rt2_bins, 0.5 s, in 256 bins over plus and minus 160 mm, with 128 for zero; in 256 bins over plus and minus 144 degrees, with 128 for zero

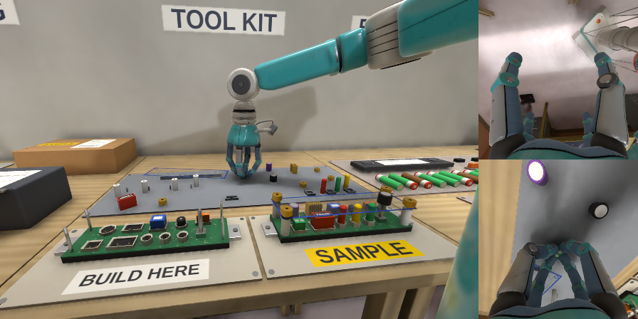R 477 -427 872, 1 0 -100, -45 90 -1, 6, tips 0 -9 121, 12 0 122, 0 10 121, -11 0 122. L 311 398 1148, 0 0 -100, 0 -100 0, 126, tips 0 73 123, 73 0 123, 0 -73 123, -73 0 123. Base. Head -46 17. Camera 142 -67 1058, 67 -69 -29, -72 -70 0

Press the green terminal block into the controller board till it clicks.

0 125 151 153 128 128 128 255 128 128 128 128 128 128 128 128 128 128 128 128 128 128 128 128 128 128 0 128 128 128 128 128 128 128 128 128 128 128 128 128 128 128 128 128
